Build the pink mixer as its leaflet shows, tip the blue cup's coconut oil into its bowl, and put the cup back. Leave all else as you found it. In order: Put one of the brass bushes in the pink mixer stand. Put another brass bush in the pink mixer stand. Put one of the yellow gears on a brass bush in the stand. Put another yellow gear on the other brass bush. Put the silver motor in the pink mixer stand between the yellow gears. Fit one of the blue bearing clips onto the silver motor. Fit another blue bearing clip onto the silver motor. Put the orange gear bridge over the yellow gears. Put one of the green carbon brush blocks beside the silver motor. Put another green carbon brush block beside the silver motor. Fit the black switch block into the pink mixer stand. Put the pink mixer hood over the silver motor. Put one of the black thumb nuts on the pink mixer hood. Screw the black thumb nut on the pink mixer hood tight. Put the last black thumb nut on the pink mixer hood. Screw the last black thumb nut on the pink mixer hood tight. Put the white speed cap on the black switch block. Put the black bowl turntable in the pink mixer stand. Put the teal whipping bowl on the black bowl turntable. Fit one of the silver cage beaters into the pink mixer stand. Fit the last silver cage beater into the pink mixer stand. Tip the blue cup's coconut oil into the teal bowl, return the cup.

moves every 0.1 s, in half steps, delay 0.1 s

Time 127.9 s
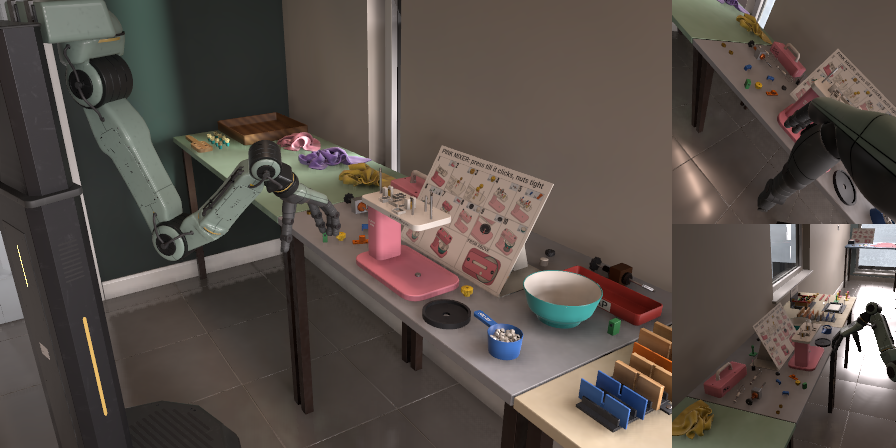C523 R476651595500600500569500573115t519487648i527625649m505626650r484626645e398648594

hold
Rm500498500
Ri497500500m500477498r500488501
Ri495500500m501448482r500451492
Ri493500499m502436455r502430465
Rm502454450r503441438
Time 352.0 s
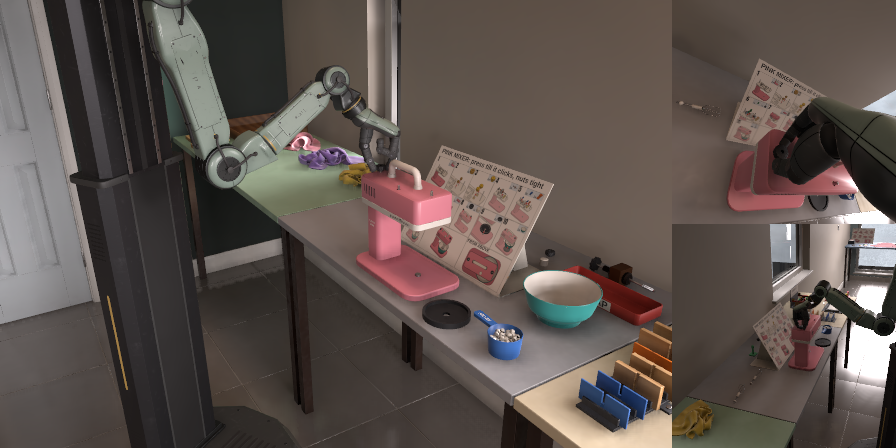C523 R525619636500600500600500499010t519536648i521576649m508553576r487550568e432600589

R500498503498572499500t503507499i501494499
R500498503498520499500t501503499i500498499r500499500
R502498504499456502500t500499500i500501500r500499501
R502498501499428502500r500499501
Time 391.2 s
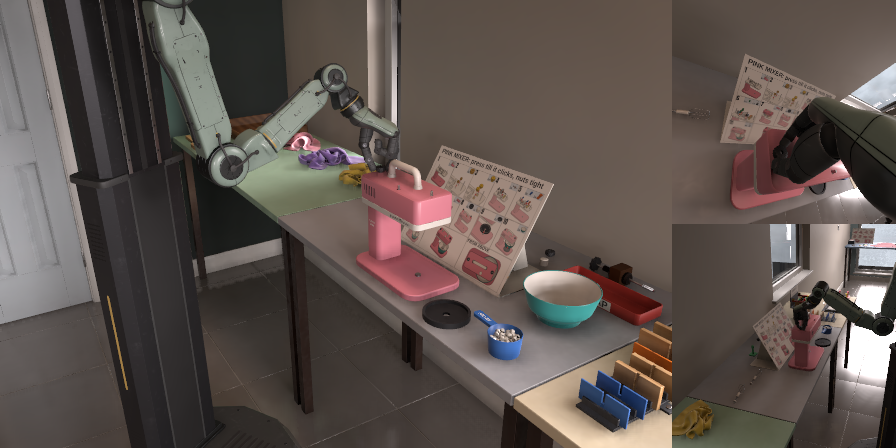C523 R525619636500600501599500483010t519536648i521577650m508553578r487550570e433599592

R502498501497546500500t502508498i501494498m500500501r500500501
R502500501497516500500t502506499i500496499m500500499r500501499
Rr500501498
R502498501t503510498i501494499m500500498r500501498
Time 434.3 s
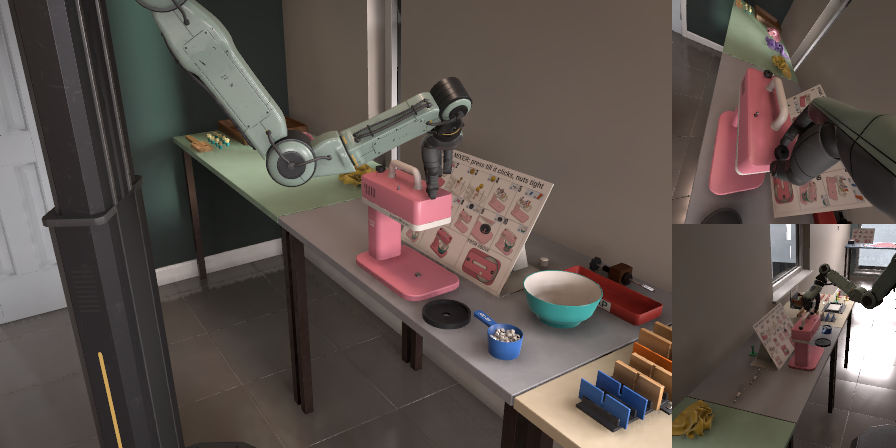C523 R552619588500600500505500600014t520533649i520579650m508552589r487548579e474587551

Rt500501500i501498500m500501500r500501500
R500500500500506500500t500507499i501490498m500500499r500500499
R498500499500538500500t501513496i502484495m500500496r500500496
R498500499500570500500t501512497i502486496r500500496
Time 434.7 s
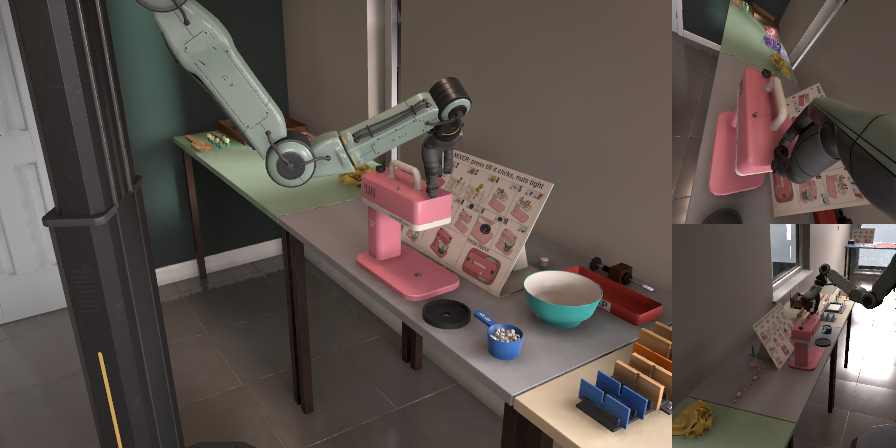C523 R552619588499600500518500598009t519536648i521576650m508552587r487549577e471589551

R498500499498582499500t501507498i501491498m500500496r500500496
R498500499498582499500t502503499i501495499m500500496r500500497
R498500499500578497500t502502500i501496499m500500496r500500497
R500500500500574497500t502501500i501497499m500500496r500501497
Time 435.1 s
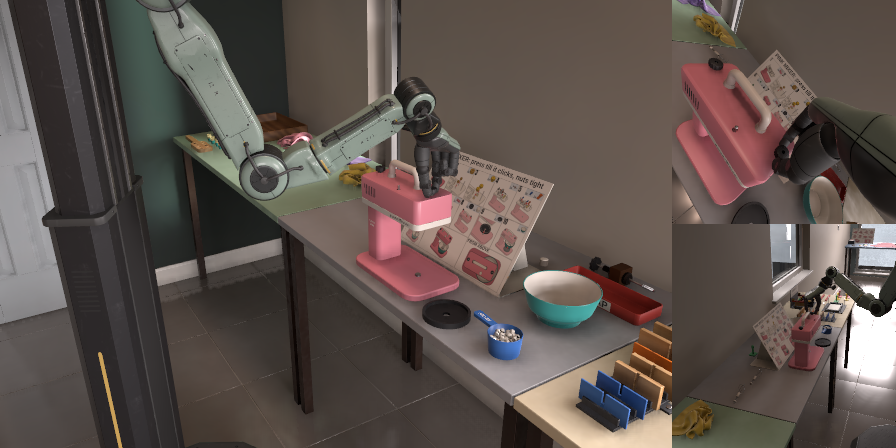C523 R552619588499600500571501570010t519536648i521576650m508552582r487549573e456596552

R500500500500574500500t502500500i500498499m500500499r500501499
R498500499500572500500i499499500m500500502r500501501
R498500499498570499500t501500500m500500503r500500503
R500500500497570498500t500501500i500497500m500500503
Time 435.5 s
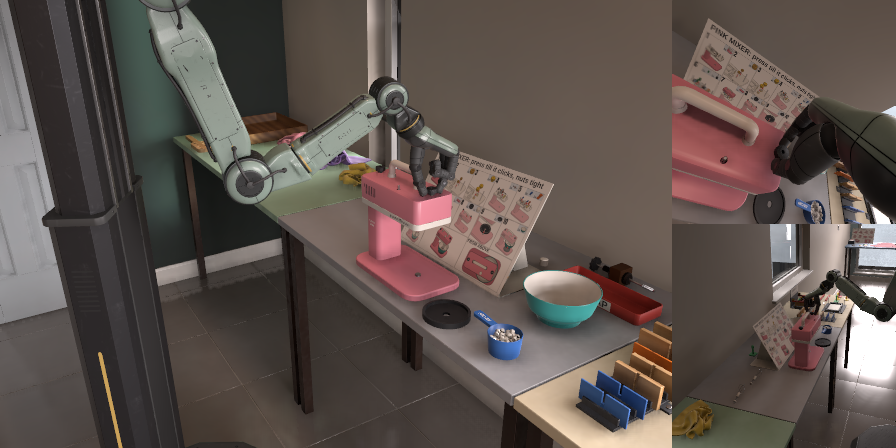C523 R552619588499600500598501522011t520535648i521577650m508552582r487550573e449598555

R500500500498570499500i500497499
R500500500498572499500t500501500i500498499r500500501
R500500500497574500500t501500500m500500502r500499501
R500500500499576502500i500499500r500499502
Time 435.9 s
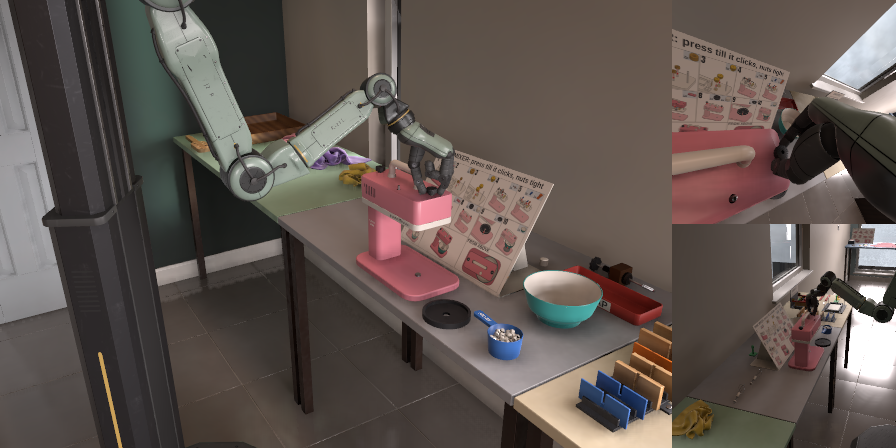C523 R552619588500600500594500467011t520535649i521577650m508552584r487549575e451597560

R500500500500580500500t501501500
R499498502498570499500i500498500
R500498503497510500500t500501500i500499500r500500499
R500500500498448503500t500499500i500501500m500500499
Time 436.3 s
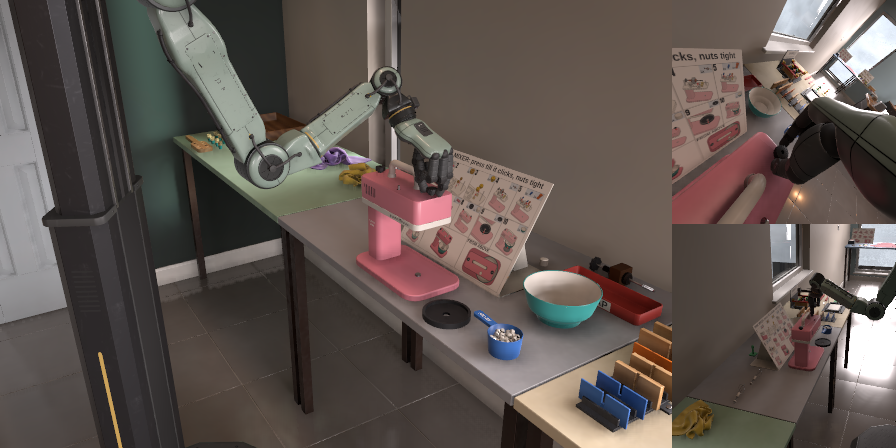C523 R552619588501600500575499434011t520535649i521577650m508552585r487549576e456594566

R497500498499424502500
R498498496500422500500t500498500i500501500
R500500500503424500500t500498500i500501500
R502500501503426500500t500498500i500502500
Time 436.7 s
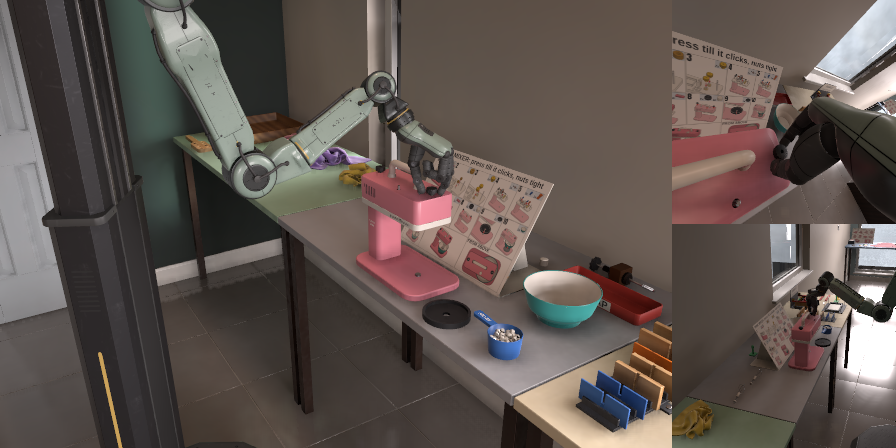C523 R552619588499600499599500485014t520533649i521579650m508552584r487549575e450597558

R502500501501428498500
R500500500501430498500m500500501r500500501
R498500499502430501500m500500503r500500503
R500500497502428501500
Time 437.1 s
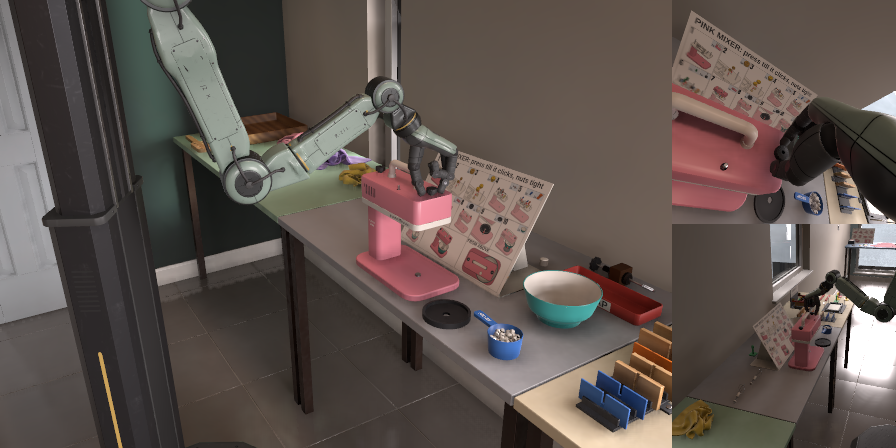C523 R552619588500600499592501539016t520532649i521580650m508552585r487549576e450598554

R501500498502426501500i499501500m500500503r500500503
R502500501502426501500
R502500501502424501500m500500502
R500500500502420501500t499502500i500496500r500500501
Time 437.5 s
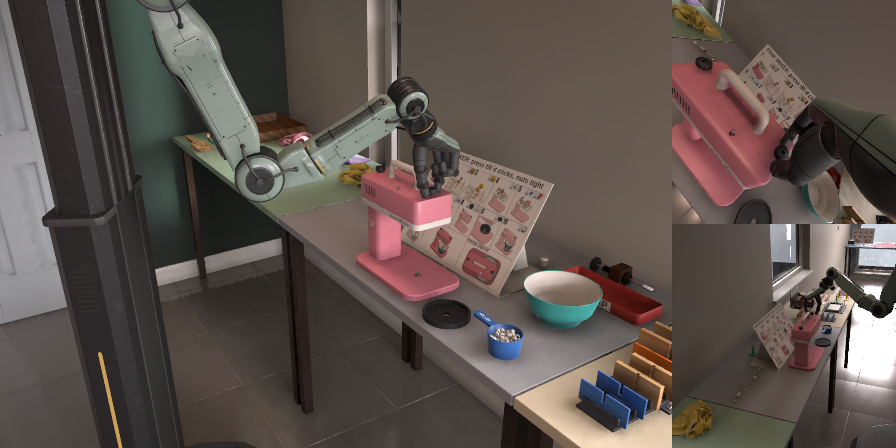C523 R552619588500600499556501583016t520532649i520581650m508552588r487549579e460594551

R501500498502416501500t500503499i501495499
R501500498502426501500t500513497i502485496m500501498r500500498
R501500498502486501500t502523494i504478493m500500496r500500496
R498498499500552503500t502522494i504477493
